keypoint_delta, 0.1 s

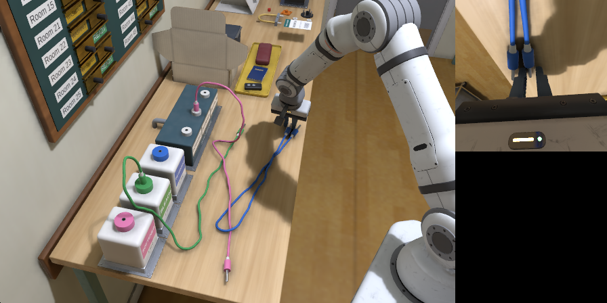R 214 808 970, 13 94 31, -92 0 39, 15. Camera 825, 1 69 72, 100 -1 0

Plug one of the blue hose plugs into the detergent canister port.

R501503501499501501499500501
